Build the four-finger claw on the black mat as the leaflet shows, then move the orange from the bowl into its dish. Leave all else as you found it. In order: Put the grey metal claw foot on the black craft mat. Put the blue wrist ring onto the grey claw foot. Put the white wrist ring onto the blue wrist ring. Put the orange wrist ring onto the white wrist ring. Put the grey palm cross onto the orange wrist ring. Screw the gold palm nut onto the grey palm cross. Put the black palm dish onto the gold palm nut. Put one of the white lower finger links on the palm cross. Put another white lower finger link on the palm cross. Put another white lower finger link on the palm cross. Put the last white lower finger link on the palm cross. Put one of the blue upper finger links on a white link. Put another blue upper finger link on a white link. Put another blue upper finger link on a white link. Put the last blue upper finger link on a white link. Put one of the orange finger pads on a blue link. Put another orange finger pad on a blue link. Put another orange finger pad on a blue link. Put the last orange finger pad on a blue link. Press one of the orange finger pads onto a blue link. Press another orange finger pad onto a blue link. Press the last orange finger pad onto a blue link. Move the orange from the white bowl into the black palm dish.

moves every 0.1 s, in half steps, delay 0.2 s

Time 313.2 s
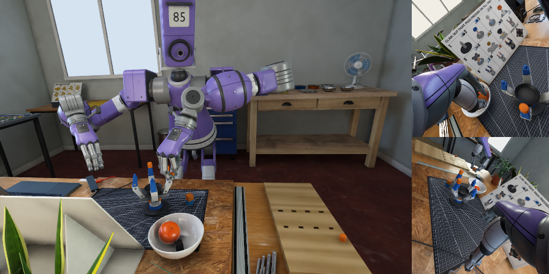C518 R398576427499600500563501422096t515488623i521606624m504606625r487607622e354561503 L467573394498600505554497584006t514466624i524445626m506444625r490458556e552512429

L469506508e476502490
L485504503499502502500
hold
hold
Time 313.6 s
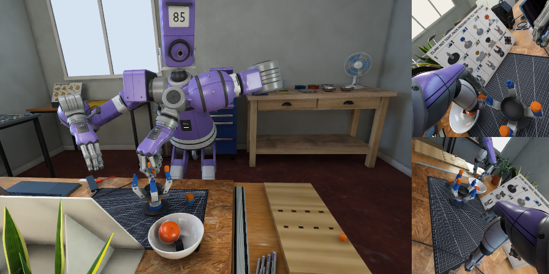C518 R398576427499600500563501422096t515488623i521606624m504606625r487607622e354561503 L457574396498600506558496581006t514466624i524445626m506444625r490458556e546511426

hold
L501502498
L501504498
L498504499501500503500
L498504499
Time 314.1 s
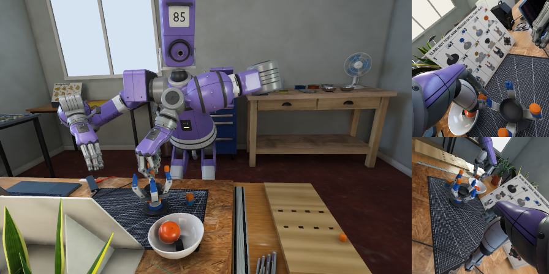C518 R398576427499600500563501422096t515488623i521606624m504606625r487607622e354562504 L456574396498600506558497581006t514466624i524444626m506444625r490458556e546512426

L501504498
L501504498
hold
hold
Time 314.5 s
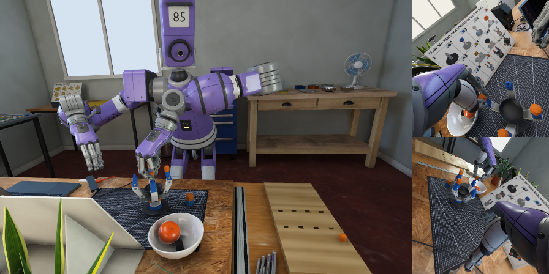C518 R398576427499600500563501422096t515488623i521606624m504606625r487607622e354562503 L456575396497600506559497581006t514466624i524444626m506444625r490458556e546512426

hold
L499500502
L499502502
L499504502501500503500
L499506502
L500508500501500503500
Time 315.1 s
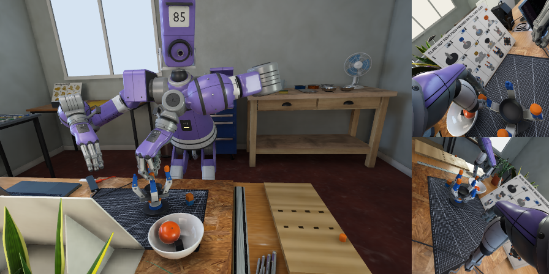C518 R398576427499600500563501422096t515488623i521606624m504606625r487607622e354562503 L456575396496600506559497581006t514466624i524444626m506444625r490458556e546513426

L500510500500500504500
L502510501
L502508501t503488496i498509497m500503499r500499499
hold
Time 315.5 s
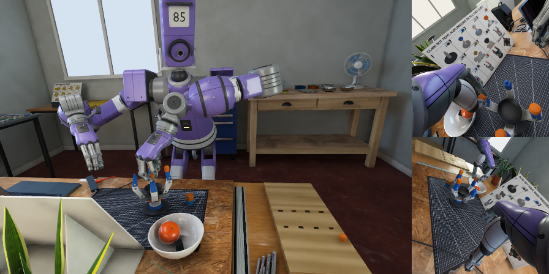C518 R398576427499600500563501422096t515488623i521606624m504606625r487607622e354562503 L456577396494600507559498581006t514466624i524444626m506444625r490458556e547515426

hold
Lt503491498i499507498m500503499
Lt501497499i500502499m500501499
Lt500501500i500499500m500499500
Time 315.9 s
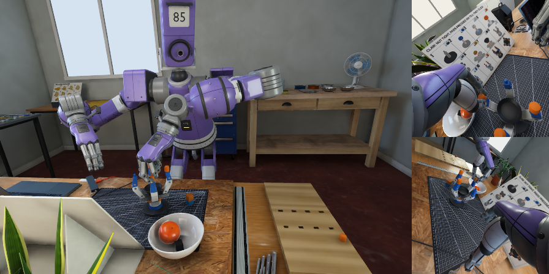C518 R398576427499600500563501422096t515488623i521606624m504606625r487607622e354562503 L456578396493600507559498581006t514466624i524444626m506444625r490457555e547515426

Lt500501500i499498500
Lt500502500i499498500m500498500
Lt500502500i499498500m500497500
Lt500505500i500493499m500493500r500501502
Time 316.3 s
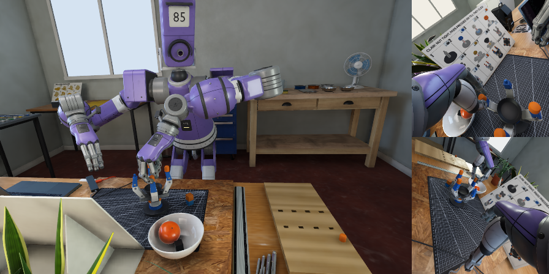C518 R398576427499600500563501422096t515488623i521606624m504606625r487607622e354562503 L456578396494600507559498581010t514468624i524442627m506443625r490457555e547515426

Lt501508500i500489499m500490500r500502506
Lt501505500i500491499r500503507
Li500496500m500496500r500502506
Lr500501505
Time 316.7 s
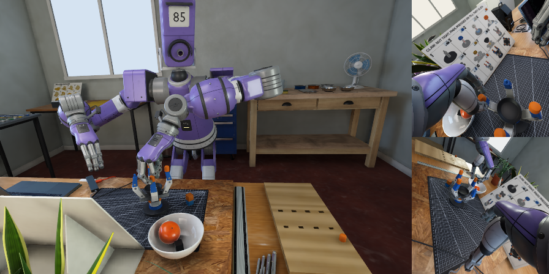C518 R398576427499600500563501422096t515488623i521606624m504606625r487607622e354562503 L456578396494600507559498581025t515474624i523434625m506434625r490458559e547515426

hold
hold
Lr500500501
hold
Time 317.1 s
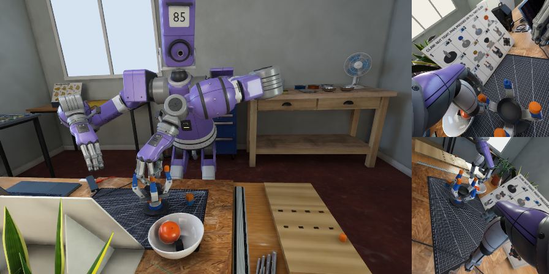C518 R398576427499600500563501422096t515488623i521606624m504606625r487607622e354562503 L456578396494600507559498581028t515475624i523432626m506432625r490460565e547515426

L500496500
L501492498
L508482497500498500500
L518474496
L535472493501496498500
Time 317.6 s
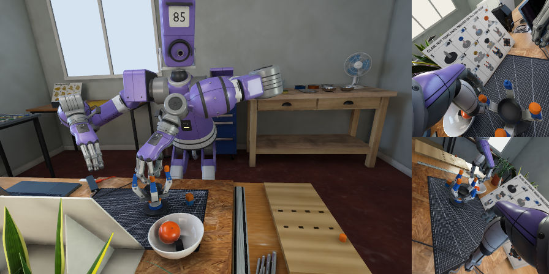C518 R398576427499600500563501422096t515488623i521606624m504606625r487607622e354562504 L457576396493600507558498581028t515475624i523432626m506432625r490460566e548514427

L556474488499494497500e540480523
L579484483499490497500
L596496480499488497500
L601508480499490497500
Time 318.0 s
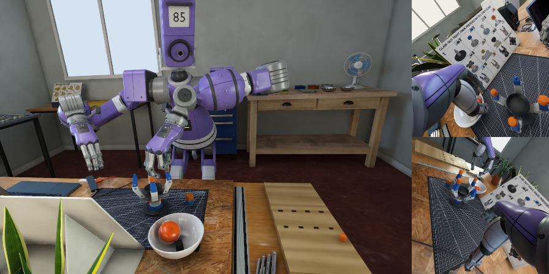C518 R398576427500600500563500422096t515488623i521606624m504606625r487607622e354562503 L469571393495600506554498584028t515475624i523432626m506432625r490460566e557511432

L604516478499488497500e566516546
L602520477501488498500e557514546
L601520479501488498500e554514548
L606522479499488497500e549518548
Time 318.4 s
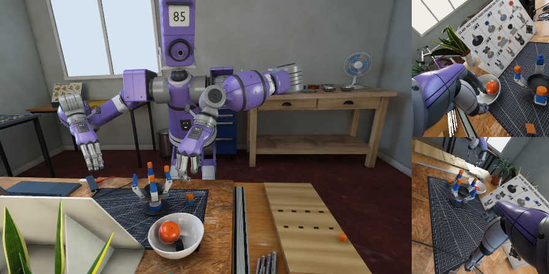C518 R398576427499600500563500422096t515488623i521606624m504606625r487607622e355561504 L491573388495600505546498589028t515475624i523432626m506432625r490460566e572514441

L602520477497488496500e543516547
L601522479499488497500e536516544
L601526479499488497500e534520543
L602524477499488497500e529516540
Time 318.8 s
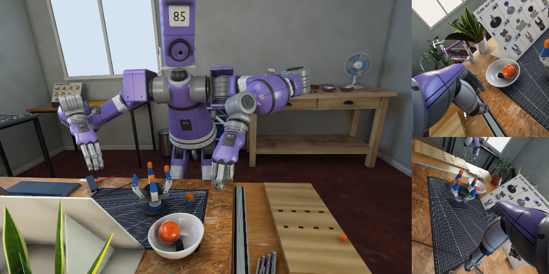C518 R399576427500600500563500422096t515488623i521606624m504606625r487607622e354562504 L514578383497600504538498592028t515475624i523432626m506432625r490460566e582518452

L601526479499488497500e523514534
L601528479499488497500e521514533
L601530480499488497500e516512526
L599530479498488499500
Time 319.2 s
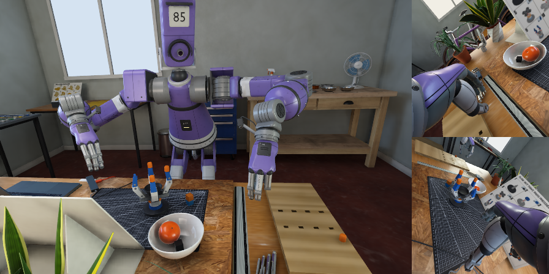C518 R398576427499600500563500422096t515488623i521606624m504606625r487607622e354562504 L536584378498600503529498596028t515475624i523432626m506432625r490460566e587522460

L600530478496488498500
L599532479497490496500
L599534479499488497500
L597534478499488497500
